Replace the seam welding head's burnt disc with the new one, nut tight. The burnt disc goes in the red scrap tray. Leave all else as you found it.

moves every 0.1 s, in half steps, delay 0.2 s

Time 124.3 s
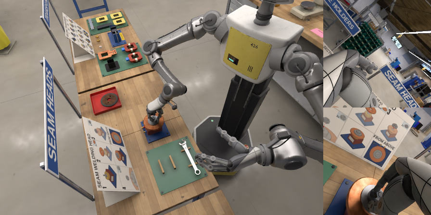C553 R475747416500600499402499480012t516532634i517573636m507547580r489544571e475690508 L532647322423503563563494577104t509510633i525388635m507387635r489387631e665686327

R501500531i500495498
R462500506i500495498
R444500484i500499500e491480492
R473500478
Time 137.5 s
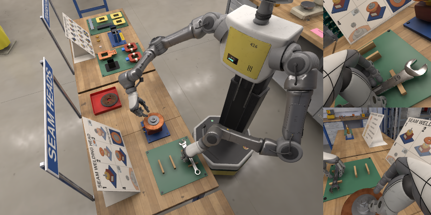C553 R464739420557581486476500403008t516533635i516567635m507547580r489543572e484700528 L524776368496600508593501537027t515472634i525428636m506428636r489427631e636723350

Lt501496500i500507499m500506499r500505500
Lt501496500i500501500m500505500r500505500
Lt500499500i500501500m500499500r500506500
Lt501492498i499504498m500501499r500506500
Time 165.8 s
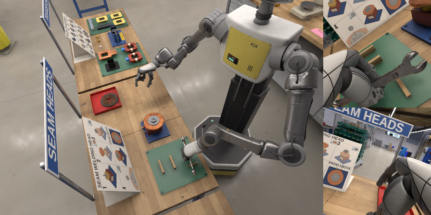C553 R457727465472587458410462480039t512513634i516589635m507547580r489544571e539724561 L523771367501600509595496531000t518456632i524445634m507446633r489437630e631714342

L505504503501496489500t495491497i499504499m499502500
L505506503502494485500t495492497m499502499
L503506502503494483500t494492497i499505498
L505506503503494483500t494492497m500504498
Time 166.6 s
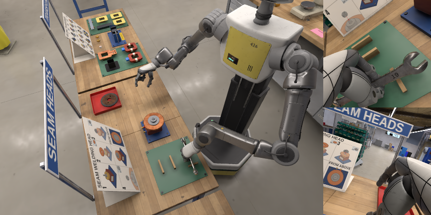C553 R457727465472587458410461480039t512513634i516589635m507547580r489544571e539724561 L525774368518598512590479537000t518455632i524445634m506447634r489437630e624713342

L504508500501498494500t494491497m500501500
L504508500t494491497
L502508501t493491497i500504499
L502506501t493491497m500502499
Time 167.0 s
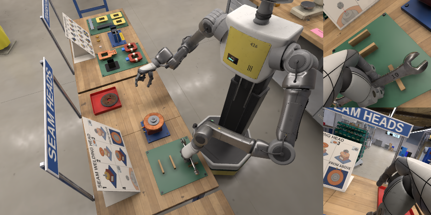C553 R457727465472587458410462480039t512513634i516589635m507547580r489544571e539724561 L526776368524596514588473539000t518455632i524445634m506447634r489437630e621713343

Lt493491496m500503498
Lt493491496i499505498
Lt493491496m499504498
Lt494491497m499503499
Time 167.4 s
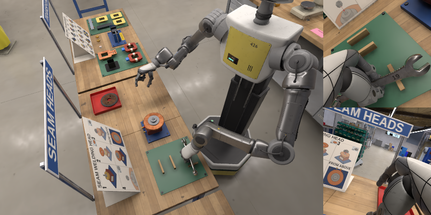C553 R457727465472587458410462480039t512513634i516589635m507547580r489544571e539724561 L525777368524596514588473539000t518455632i525445634m507446634r489437630e620714343

L503500499t497496499i499502500m500501500
Lt500499500i500499500m500499500
L504502500t500500499r500499500
Lt500500499i500498500m500499500
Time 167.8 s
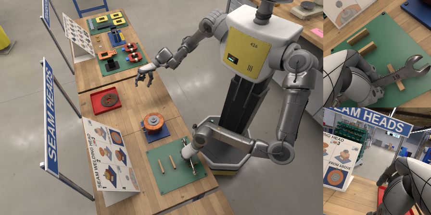C553 R457727465472587458410461480039t512513634i516589635m507547580r489544571e539724561 L525777368524596514588473539000t518456633i525446635m506446634r489437630e620714343

Lt500501500m501499500r500498500
Lt500501500i500497501m501498500r500498500
Lt499505500i501491501m501493500r500494500
Lt498511501i501484501m500485500r500491501
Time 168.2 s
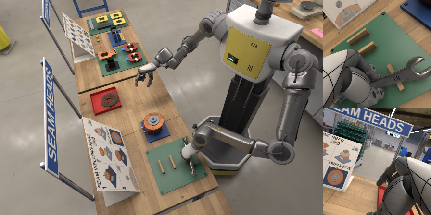C553 R457727465472587458410462480039t512513634i516589635m507547580r489544571e539724561 L525777368524596514588473539000t517458633i524445634m507445635r489435630e621714343

Lt497518501i502478501m500483500r500488501
Lt497516501i501473501m500478500r500491501
Lt498514500i500471500m499476500r500485501
Lt498511500i499470499m499474499r500479500
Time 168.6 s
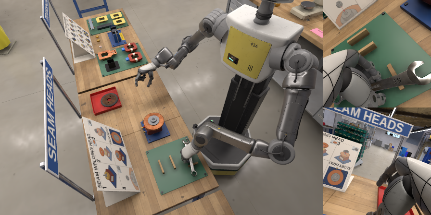C553 R457727466472586458410461480039t512513634i516589635m507547580r489544571e539724561 L526777368524596513588473539027t515474634i525431633m507429633r489426631e621714343

Lt499507500i499473499m498478500r500480499
Lt500503500i499478500r500483499
L502512497502498497500t500499500i500485501m500492502r500488499
L502512497i500488502m501495503r500492500
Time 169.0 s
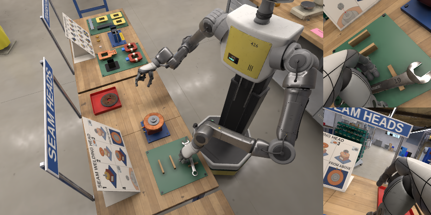C553 R457727466472586458410461480039t512513634i516589635m507547580r489544571e539724561 L526776369523597513588474539058t513484634i523410632m505408631r489407630e621713343

L500512496i501490503m501496504r500496501
L500512496502498497500i501491503m501498504
L499512497i502491502m501499504r499501501
L501512498i502490501m501499503r499503501
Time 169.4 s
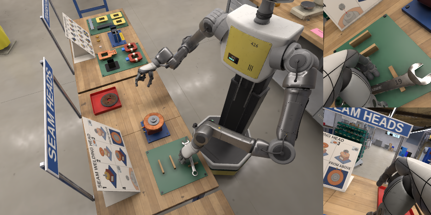C553 R457727466472586458410461480039t512513634i516589635m507547580r489544571e539724561 L525775368522597513588474540055t513482634i524412635m506410634r489402631e620713343

L501512498501498494500i502490501m501500503r500507501
L503512499i502491501r500508500
L503512499502496497500i501492501m501500502r501508500
L503510499i501492501r500506500
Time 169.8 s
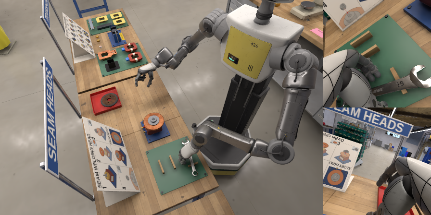C553 R457727465472586458410461480039t512513634i516589635m507547580r489544571e539724561 L524775368523597513587474541052t513482634i525414636m506413636r488408632e619713343

L503510499m500499501r500504500
L501508498502498497500i501493500m500499501r500503500
L501508498m500499501r500503500
L501508498502498497500m500499500r500502500
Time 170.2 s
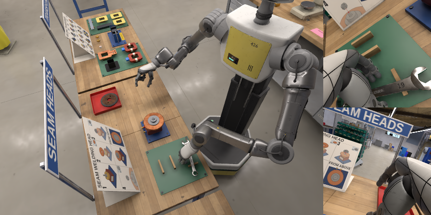C553 R457727465472586458410461480039t512513634i516589635m507547580r489544571e539724561 L524775367522597513587474542051t513482634i525415636m507415636r488413631e619713343

L501506498502498497500i501493500m500499500
L501504498
L501504498501498498500
hold
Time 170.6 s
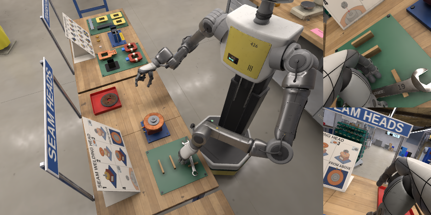C553 R457727465472587458410461480039t512513634i516589635m507547580r489544571e539724561 L523775367523596514586473543050t513482634i525415636m507416636r489416631e618713344

Li500493500
Lm500499500
hold
L503494499i500495500m500499499e495492493
L503476499
L503452499499500502500i500499499m500500499
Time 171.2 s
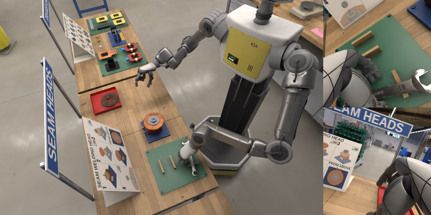C553 R457727465472587458410461480039t512513634i516589635m507547580r489544571e539724561 L523775367523596515586473544051t513482634i525414636m507416636r489416631e618713344

L506430501497500505500i500505500m500501500
L517430507492502514500i500506500
L526444510489504524500
L533456512485506531500
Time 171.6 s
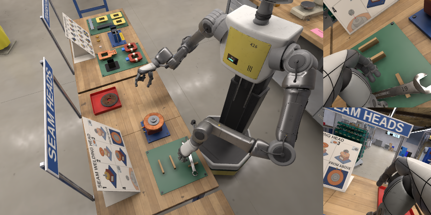C553 R457727465472587458410462480039t512513634i516589635m507547580r489544571e539724561 L523764367520597513586476544051t513482634i525413635m507416635r489416631e619710341

L533462512484506532500
L533464512484506532500e565510503
L532466513484506532500e566510505
L532468513485506531500
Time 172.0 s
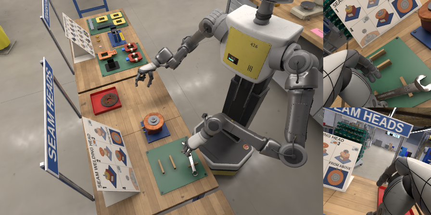C553 R457727465472587458410461480039t512513634i516589635m507547580r489544571e539724561 L528755369499600502591500542050t513482634i525416636m507416635r489416631e630712339

L530472512486506529500
L526474510488504525500
L525478509490504522500
L518482508491504520500
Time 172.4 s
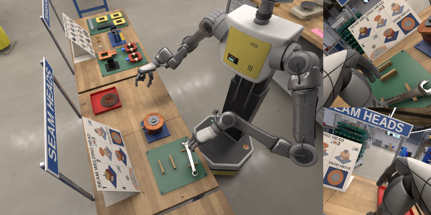C553 R457727465472587458410462480039t512513634i516589635m507547580r489544571e539724561 L533748371477597492590524537050t513482634i525416636m507416635r489416631e643714341

L517486507493504517500
L513490505495502513500
L510492503495502509500
L508494502497502505500
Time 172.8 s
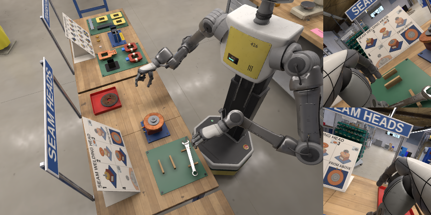C553 R457727465472587458410462480039t512513634i516589635m507547580r489544571e539724561 L537744372465593487586538533050t513482634i525416636m507416635r489416631e652716344

L504496500498500503500
hold
hold
hold
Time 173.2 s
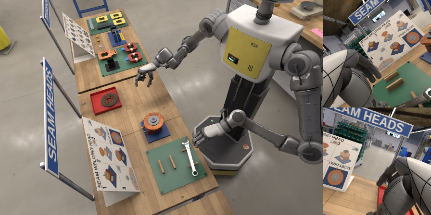C553 R457727465472587458410461480039t512513634i516589635m507547580r489544571e539724561 L537743372461591485585542532050t513482634i525416636m507416635r489416631e655717345

hold
hold
hold
hold
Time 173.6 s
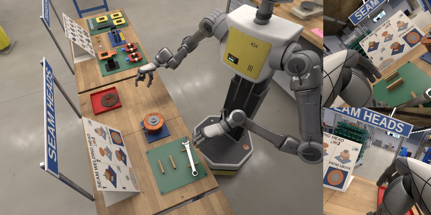C553 R457727465472587458410461480039t512513634i516589635m507547580r489544571e539724561 L537743372461591485585542532050t513482634i525416636m507416635r489416631e655717345

hold
hold
hold
hold
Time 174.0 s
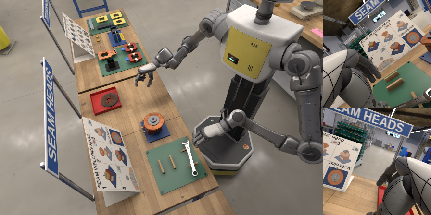C553 R457727465472587458410461480039t512513634i516589635m507547580r489544571e539724561 L537743372461591485585542532050t513482634i525416636m507416635r489416631e655717345

done
